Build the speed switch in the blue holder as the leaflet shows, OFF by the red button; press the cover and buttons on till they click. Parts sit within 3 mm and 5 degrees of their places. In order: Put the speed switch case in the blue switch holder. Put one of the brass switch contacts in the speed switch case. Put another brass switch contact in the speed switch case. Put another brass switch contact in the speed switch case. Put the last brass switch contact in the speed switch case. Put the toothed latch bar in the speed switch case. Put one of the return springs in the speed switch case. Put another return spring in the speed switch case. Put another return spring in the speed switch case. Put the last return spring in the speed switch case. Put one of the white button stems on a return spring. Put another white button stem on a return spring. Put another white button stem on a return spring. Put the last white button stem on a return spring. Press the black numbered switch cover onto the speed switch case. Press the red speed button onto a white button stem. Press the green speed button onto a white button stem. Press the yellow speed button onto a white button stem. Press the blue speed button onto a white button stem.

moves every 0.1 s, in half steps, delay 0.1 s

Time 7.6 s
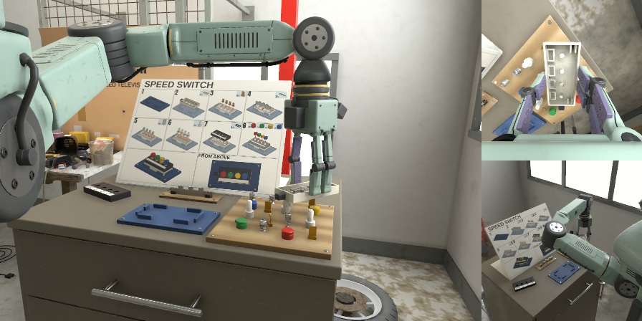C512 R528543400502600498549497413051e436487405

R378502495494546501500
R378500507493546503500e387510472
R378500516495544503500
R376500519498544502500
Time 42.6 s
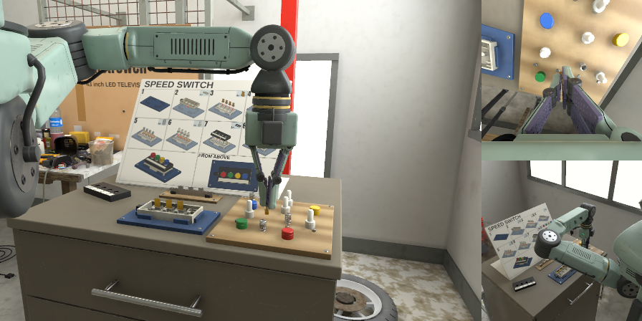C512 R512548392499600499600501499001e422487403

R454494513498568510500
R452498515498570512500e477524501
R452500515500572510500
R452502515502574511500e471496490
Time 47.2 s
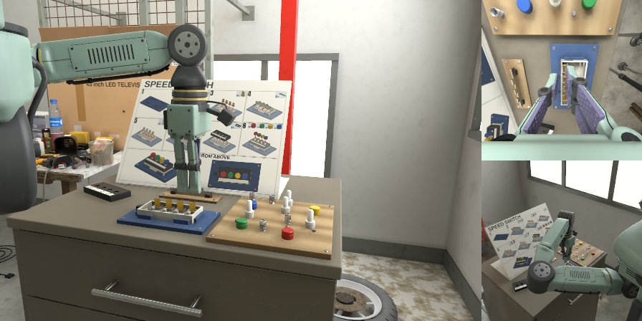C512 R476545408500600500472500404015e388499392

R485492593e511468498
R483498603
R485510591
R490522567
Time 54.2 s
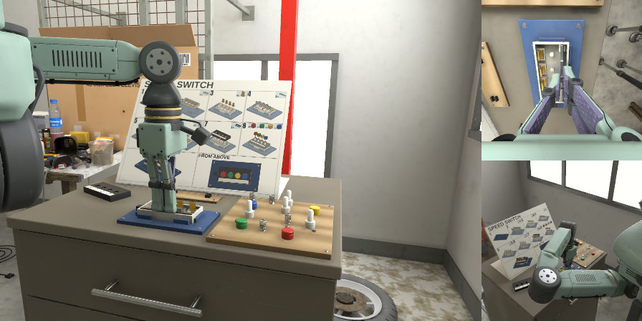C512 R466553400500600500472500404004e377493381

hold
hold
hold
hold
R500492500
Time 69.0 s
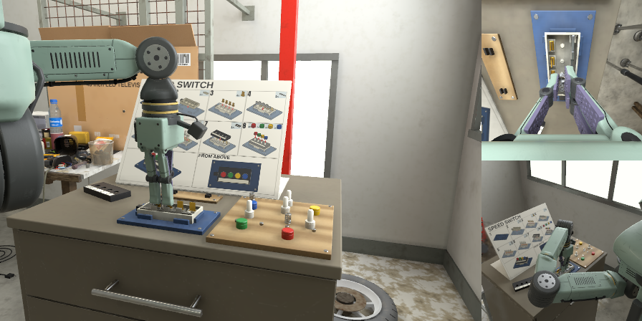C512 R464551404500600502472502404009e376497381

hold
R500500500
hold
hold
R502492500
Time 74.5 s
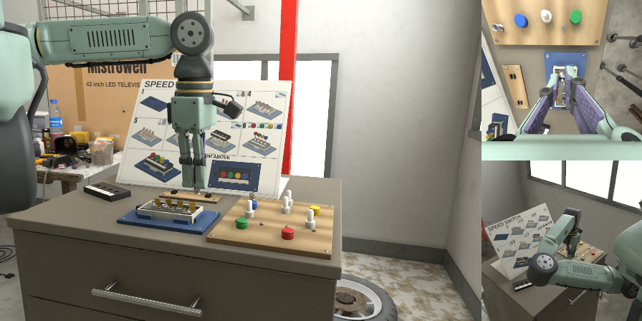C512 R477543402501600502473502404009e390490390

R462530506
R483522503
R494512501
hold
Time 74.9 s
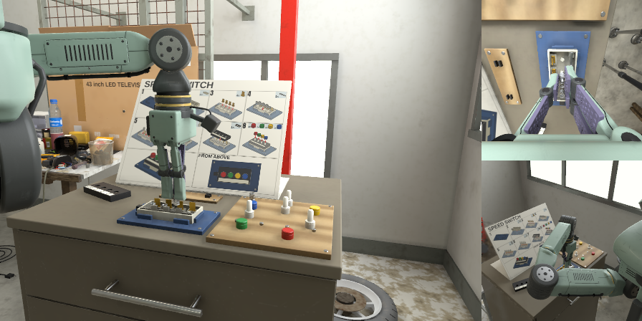C512 R470548403501600501473502404009e381495385

hold
R500502500
R500506500
R500510500500500498500
R500510500
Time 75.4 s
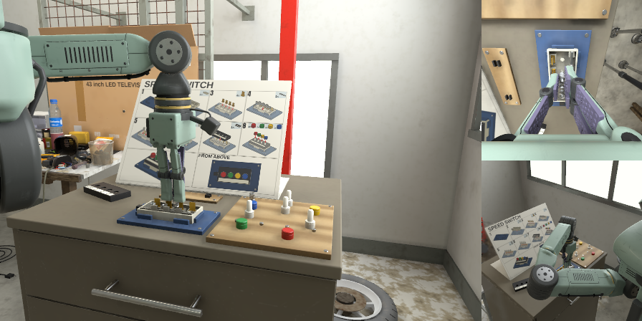C512 R470549403500600502473502404009e381495385

R500510500
R500510500
hold
hold
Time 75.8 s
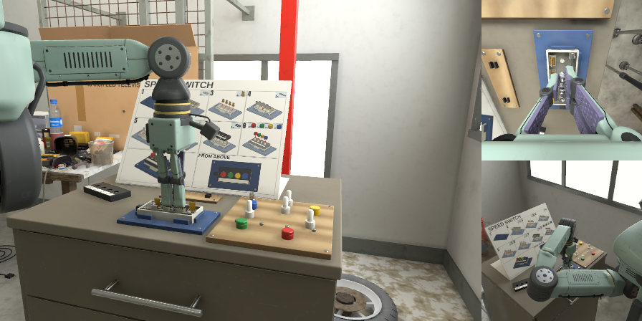C512 R470551403501600502473502404009e380496385

hold
R500500500500500500505
hold
hold
hold
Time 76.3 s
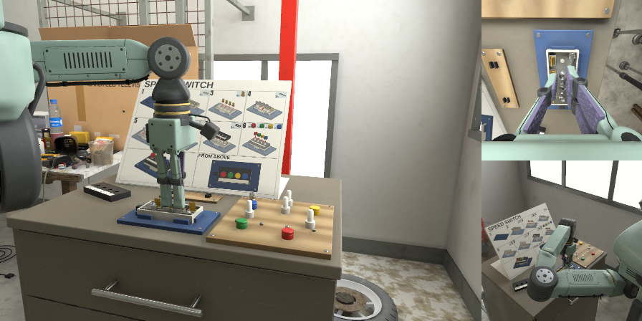C512 R470551403501600502473502404014e380496385

hold
hold
R502492500
R505482503
R516472510
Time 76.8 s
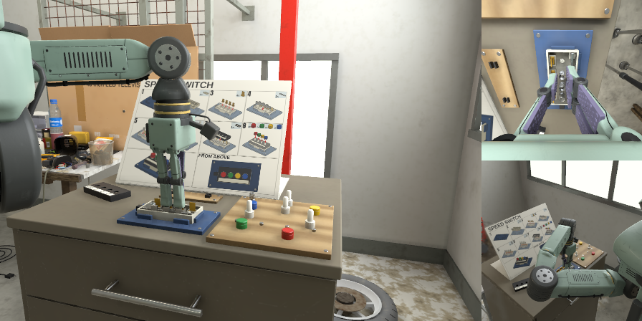C512 R470551403501600502473502404014e380496385

R531468519500500500505
R552476533
R573486544
R586496550500500502500
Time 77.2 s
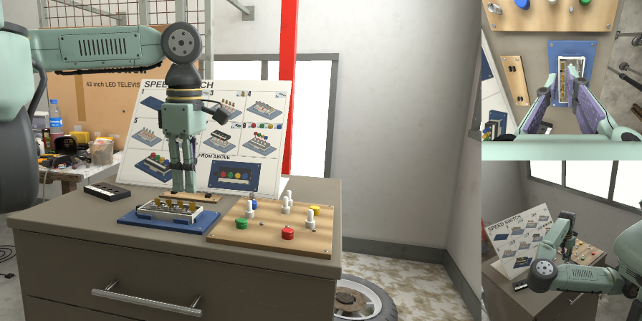C512 R477545407501600502473502404018e387492390

R591498556
R587500553500500500500
R582500550
R563506540
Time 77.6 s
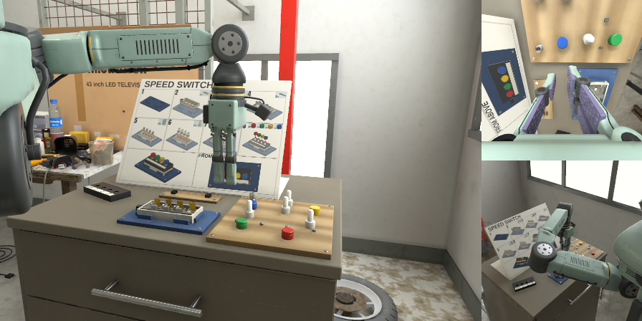C512 R496544418500600500473500404019e408491400

R543510527
R525514515500500498500
R509514506
R502510502
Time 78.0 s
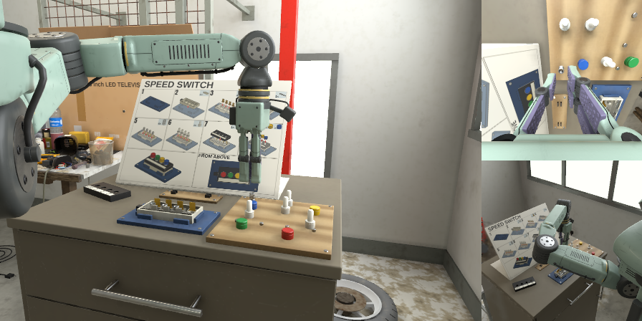C512 R506546425500600500473500404019e419492404

hold
hold
hold
R500516500
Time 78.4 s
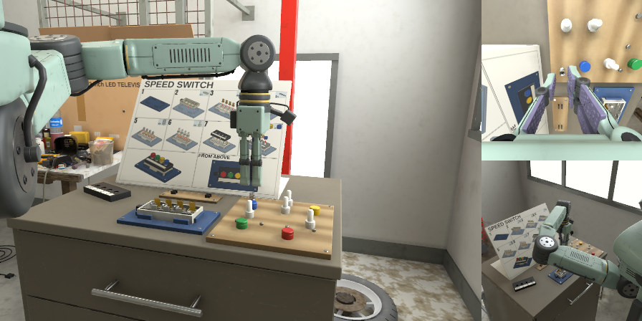C512 R507547425500600500473500404019e419493404

R500530500
R500530500
R500520500
R500512500
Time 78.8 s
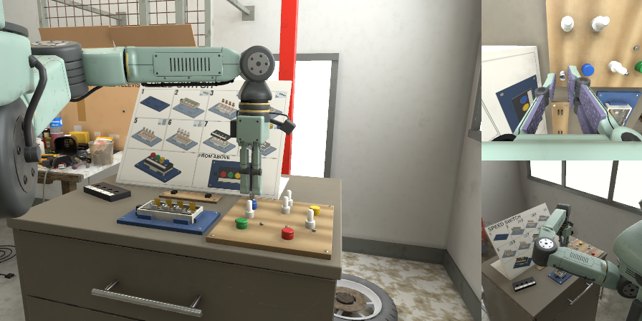C512 R507552425500600500473500404019e418495405

R500506500
hold
R500500500500500500489
hold
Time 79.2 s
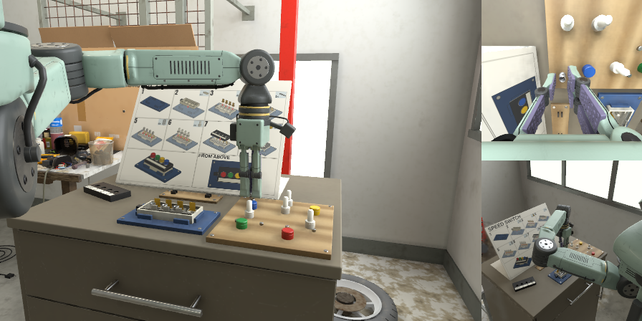C512 R507554425500600500473500404019e418496405

hold
hold
hold
hold
R500500500500500500497
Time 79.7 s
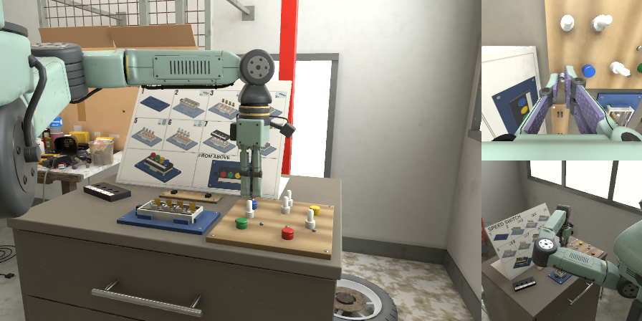C512 R507554425500600500473500404009e418496405

hold
hold
hold
hold
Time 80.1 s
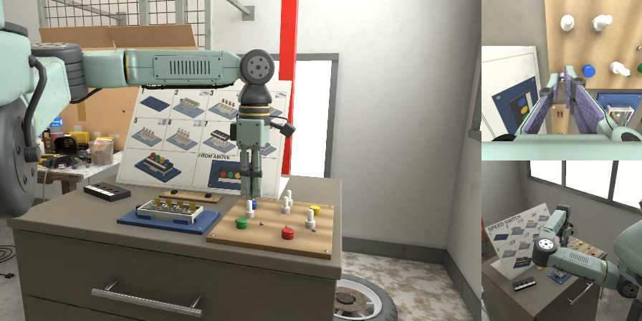C512 R507554425500600500473500404009e418496405

R498490498
R495480495
R480466486
R465458472
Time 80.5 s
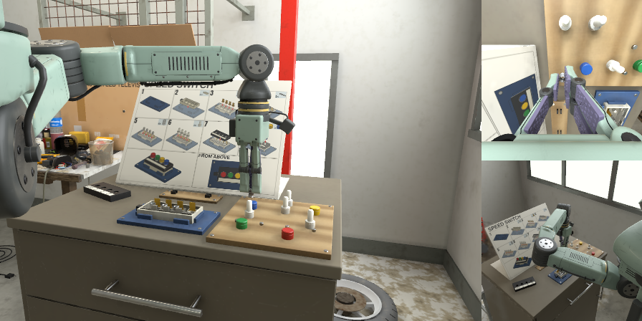C512 R506551424500600500473500404009e418495404

R442464455502500500500
R426478442
R417490436
R414496433500500500500
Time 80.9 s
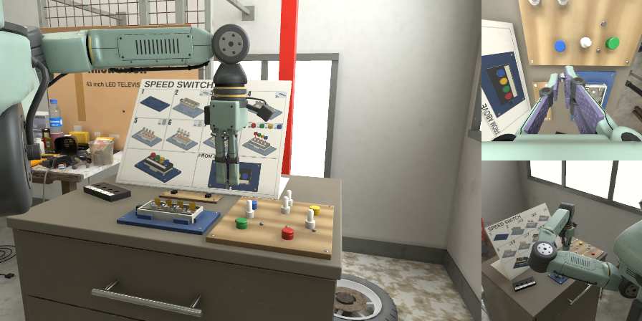C512 R492544414501600502472502404009e405490399

R426500444
R442504455
R465512472
R483520484
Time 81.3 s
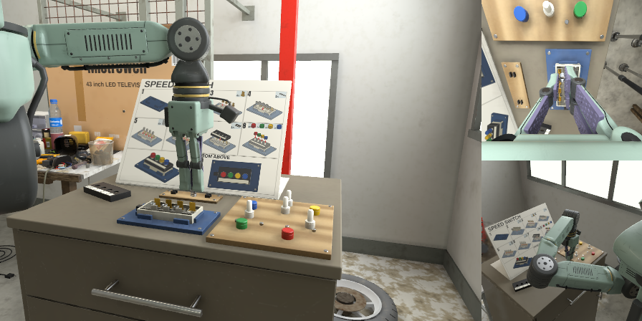C512 R477544402501600502472503404009e388490390

R493522494
R498520500
R500510500
hold
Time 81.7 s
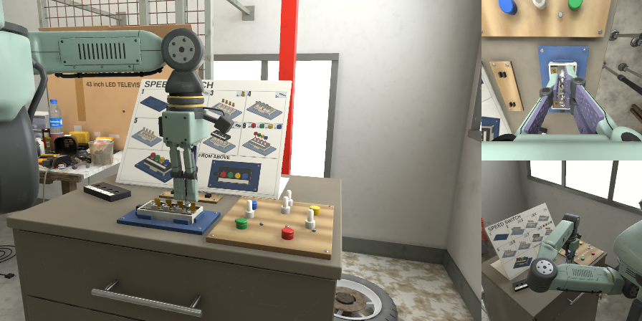C512 R476548401501600502472502404009e386493388

R500500500
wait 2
R500504500
R500510500
R500512500502500502500
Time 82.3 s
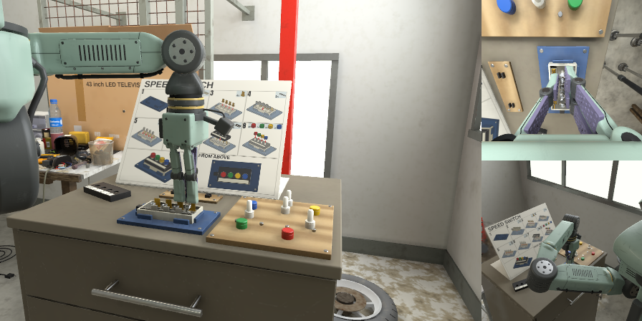C512 R476549401501600502473502404009e386493389

R500510500
R500508500500500500500
hold
hold
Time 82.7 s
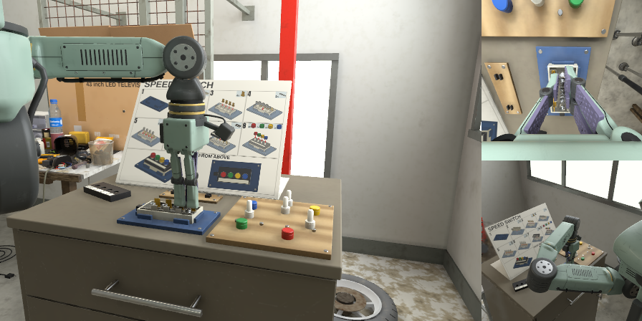C512 R476551401500600502473502404009e386493389

R500502500500500500506
hold
hold
hold
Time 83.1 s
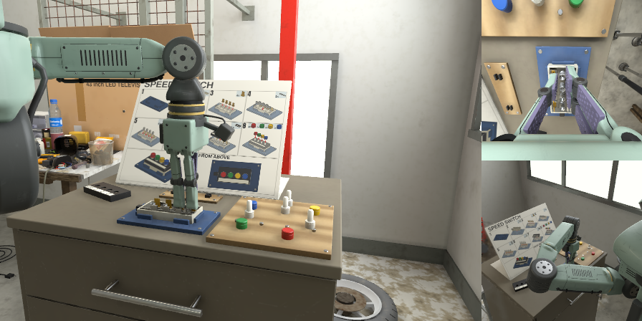C512 R476551401500600502473502404015e386494389

R500500500
hold
hold
R509492504
R523482509
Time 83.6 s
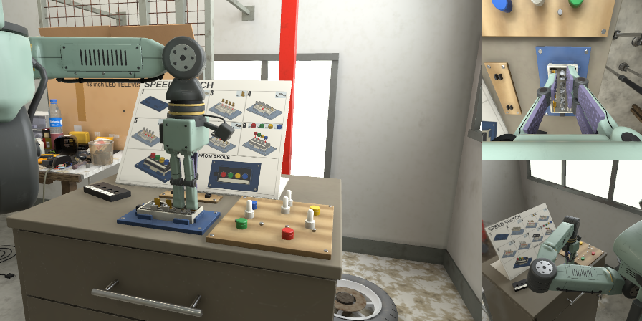C512 R476551401500600502473502404015e386494389

R544470515
R563462523500498500504
R581468531
R597478536498498500500
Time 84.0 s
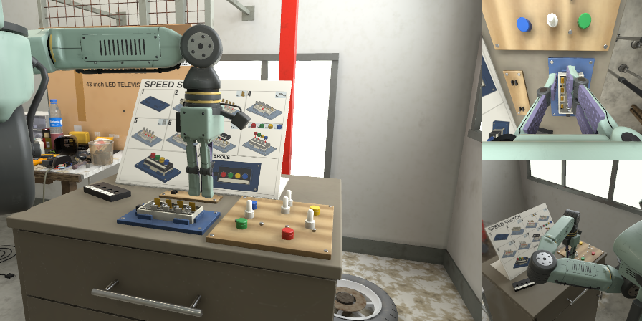C512 R485545404500600502473502404016e395490394

R604490538498498500500
R602498538
R595500534500498498500
R589500533
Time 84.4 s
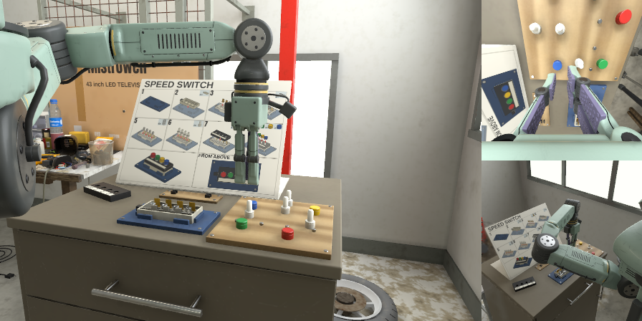C512 R507542412499600500474500403019e417488402

R570506527502498498500
R549512518
R527514510
R511514504
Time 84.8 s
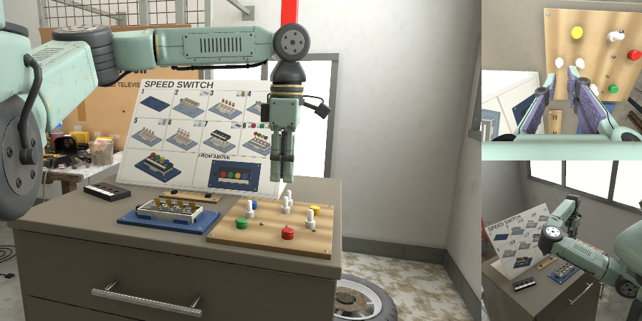C512 R522543418499600500476500403019e433489405

R502510502500500500500
hold
R500500500
hold
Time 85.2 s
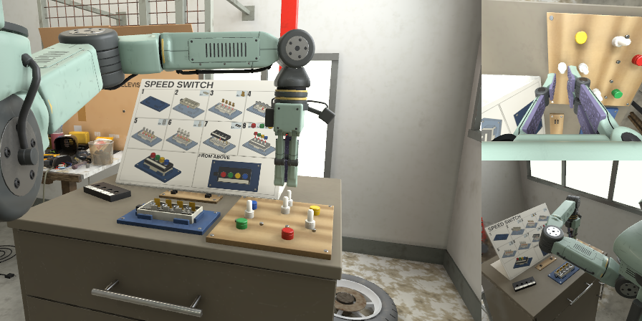C512 R524545418499600500476500403019e435490406

R500502500
R500516500
R498532500500500498500
R498532500
R498522500
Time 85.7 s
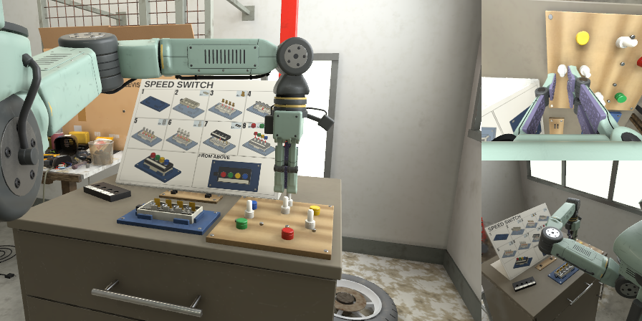C512 R523550418500600500476500403019e434491406

R500512500
hold
hold
R500500500500500500489
hold
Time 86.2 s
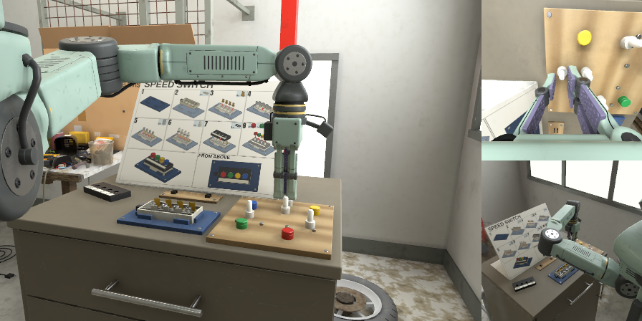C512 R523552418500600500476501403019e433493406

hold
hold
hold
hold
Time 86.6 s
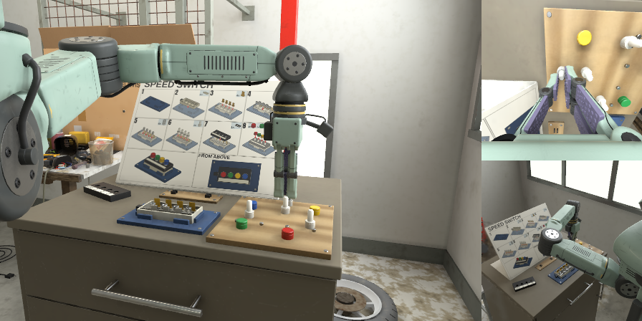C512 R523552418500600500476501403009e433493406

R498490500
R492478498
R475466495500498500500
R453460490500496500500
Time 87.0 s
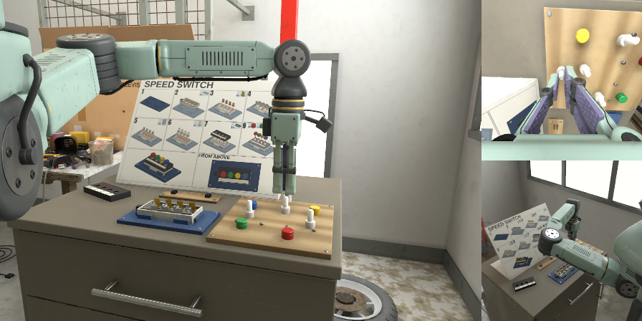C512 R522549418500600500476501403009e433492406

R425468487500494500500
R402482482498492500500
R388492479498492502500e392504471
R380498477500492502500
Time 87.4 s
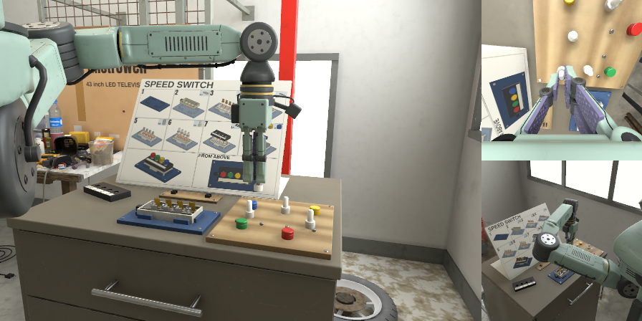C512 R504543415501600501481501402009e417488402

R382502478498490502500
R380502477498490502500
R384500478498492500500
R386500478498492502500
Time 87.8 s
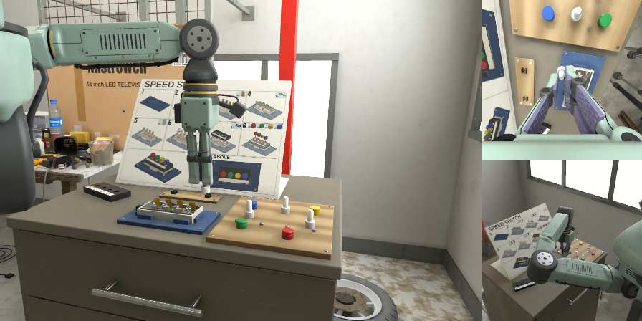C512 R481543411501600501487501401009e392490392

R398502481498492502500
R421502486500494502500
R449504491500496502500
R474506497
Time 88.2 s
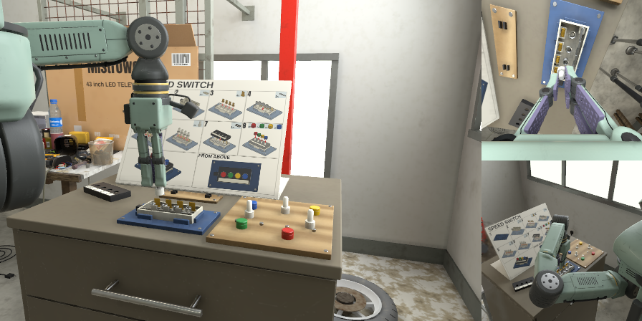C512 R458543406501600501493501400009e374493377

R490512500
R498516500
hold
R500504500
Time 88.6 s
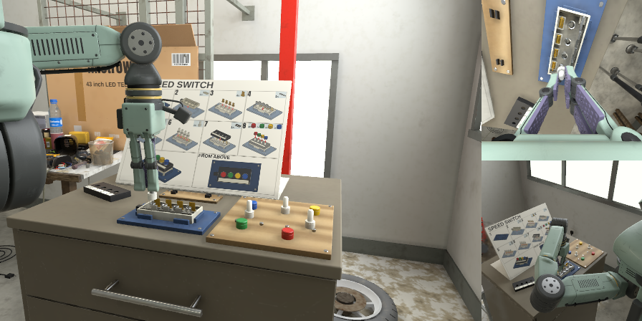C512 R456546406500600500493500400009e371494375

hold
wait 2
R500504500
R500510500
R502512500
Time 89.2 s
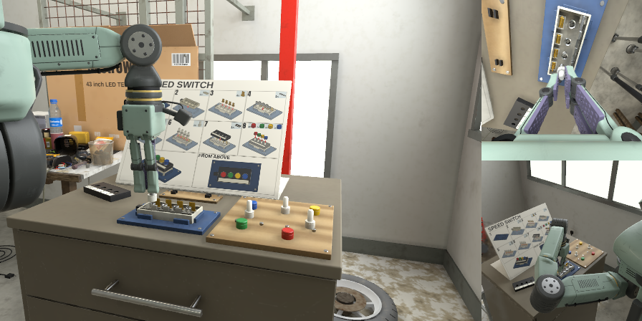C512 R456546406500600500493500400009e371494375

R502510500
R500510500
R498512500
R500510500
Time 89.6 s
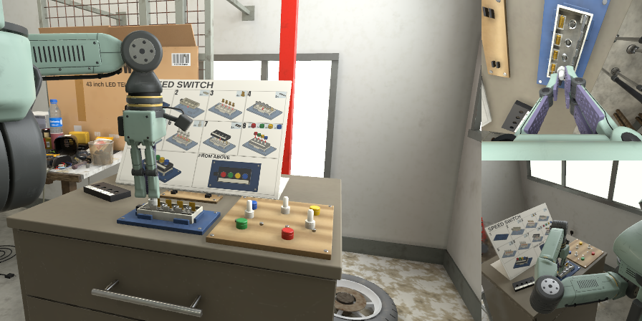C512 R456549406500600500493500400009e371496375

hold
hold
hold
R500500500500498498510
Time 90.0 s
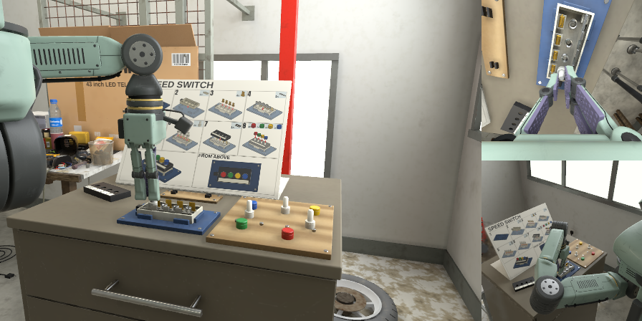C512 R456550406500600500493500400009e371496376

hold
R498500500500500500500
hold
hold
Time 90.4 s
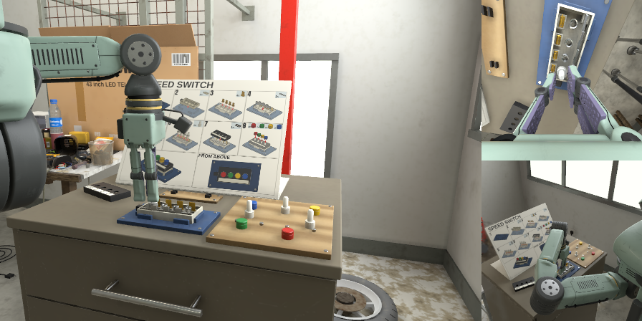C512 R456550406501600501494501400019e371496375

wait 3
R500490500
R500482500
R500476500
R502476500
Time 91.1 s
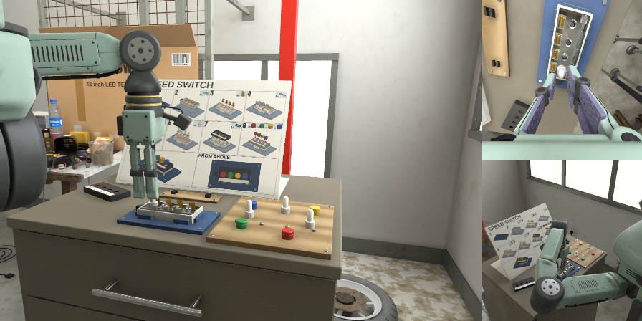C512 R456548406501600501493501400019e371495375

R513484499
R525494497
R550500496
R575500495
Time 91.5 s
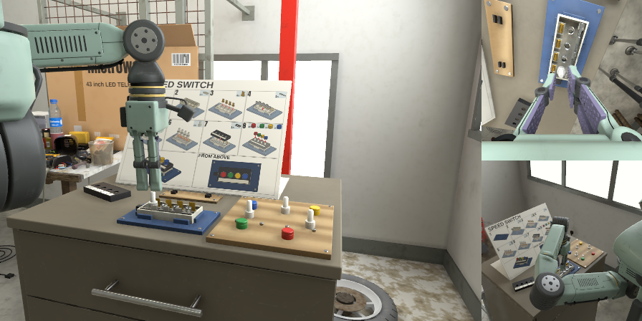C512 R458544406501600501494501400019e373493377

R597500494
R610500492
R617500489500500500500
R613500489
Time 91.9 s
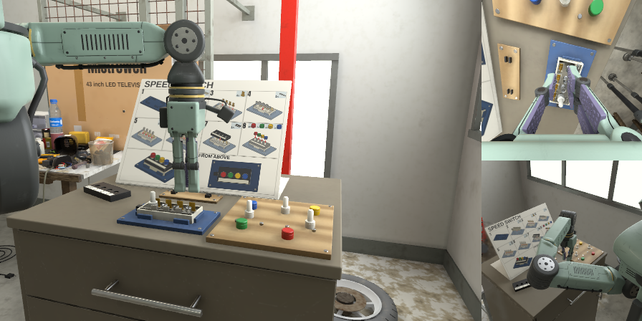C512 R479544404500600500493500400019e390489390

R598498492
R577500494
R546500497
R523500499
